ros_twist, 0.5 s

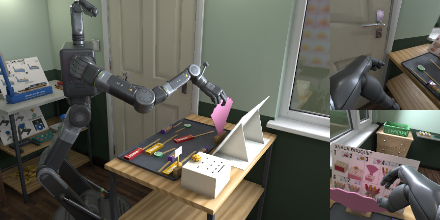R 691 -277 270, 41 26 -88, 58 -81 4, 29, tips 15 25 124, 24 68 125, 6 69 125, -10 40 66, -21 39 60. L 382 224 140, 41 -58 -71, -87 -49 -10, 96, tips 15 12 123, 21 -106 124, 4 -106 125, -13 -107 122, -28 -104 102. Base. Camera 60 -1696 789, 22 91 -35, 97 -23 2

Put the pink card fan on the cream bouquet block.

right_twist: {linear: {x: 0.063, y: 0.083, z: 0.027}, angular: {x: 0.01, y: -0.10, z: 0.20}}
right_gripper: {position: 0.029}
right_thumb: {thumb_x: 0.000, thumb_y: 0.000, thumb_z: 0.000}
right_index: {index_x: 0.000, index_y: 0.000, index_z: 0.000}
right_middle: {middle_x: 0.000, middle_y: 0.000, middle_z: 0.000}
right_ring: {ring_x: 0.000, ring_y: 0.000, ring_z: 0.000}
right_little: {little_x: 0.000, little_y: 0.000, little_z: 0.000}
left_twist: {linear: {x: 0.001, y: 0.001, z: 0.000}, angular: {x: 0.00, y: 0.00, z: 0.00}}
left_gripper: {position: 0.096}
left_thumb: {thumb_x: 0.000, thumb_y: 0.000, thumb_z: 0.000}
left_index: {index_x: 0.000, index_y: 0.000, index_z: 0.000}
left_middle: {middle_x: 0.000, middle_y: 0.000, middle_z: 0.000}
left_ring: {ring_x: 0.000, ring_y: 0.000, ring_z: 0.000}
left_little: {little_x: 0.000, little_y: 0.000, little_z: 0.000}
cmd_vel: {linear: {x: 0.000, y: 0.000}, angular: {z: 0.000}}
